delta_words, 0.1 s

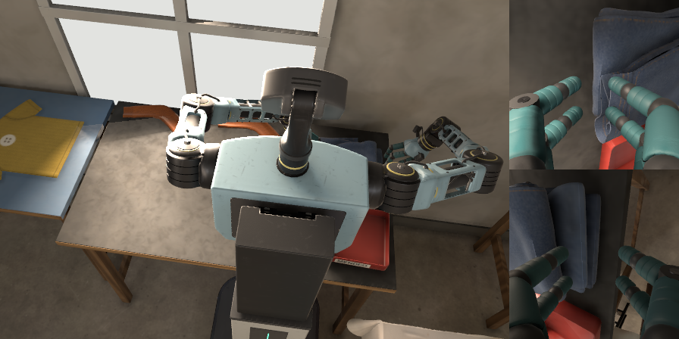R 526 1212 888, -45 89 6, 88 45 -11, 50, tips 19 -33 131, 19 33 131, -19 33 131, -19 -33 131. L 222 1206 923, 45 89 -6, 88 -46 -11, 27, tips 19 22 131, 19 -21 131, -19 -21 131, -19 21 131. Base. Camera 2048, 2 82 57, 100 -2 0

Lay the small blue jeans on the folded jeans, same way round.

R left 12 up 12 away 2 open 4t500499500i500502500m500502500r500498500 L left 3 up 12 open 24t500512500i500487500m500487500r500513500 B500500500
